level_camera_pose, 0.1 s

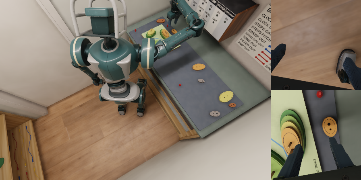R 242 853 945, 0 100 0, 87 1 49, 50. L -541 1434 670, -1 100 0, 100 1 -9, 110. Base. Camera 1773, -8 92 38, 100 8 0
R560713486500600500587501549050 L365858418499600500600501491110 B500500500

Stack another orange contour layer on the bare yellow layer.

R567719490500600500585500553050
